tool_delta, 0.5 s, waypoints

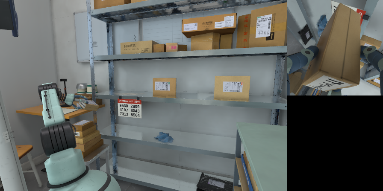R -482 268 1399, 84 37 41, 42 -91 -6, 66, tips 0 -37 150, 34 23 150, -37 24 150. Base. Camera 1169, 0 15 99, 100 2 0

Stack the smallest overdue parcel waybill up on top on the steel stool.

R500356465463525476485t500514497i495491499m507491499 B500500500
